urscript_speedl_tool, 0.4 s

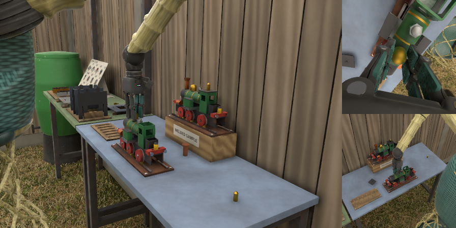R -140 310 1166, 0 100 0, -70 0 -72, 24. Base. Camera 484, 0 26 97, 100 -2 0

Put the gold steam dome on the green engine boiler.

speedl(in_tool([0.000, 0.000, 0.000, 0.00, 0.00, 0.00]), a=5)
rq_move(224)
set_base([0.000, 0.000, 0.000])
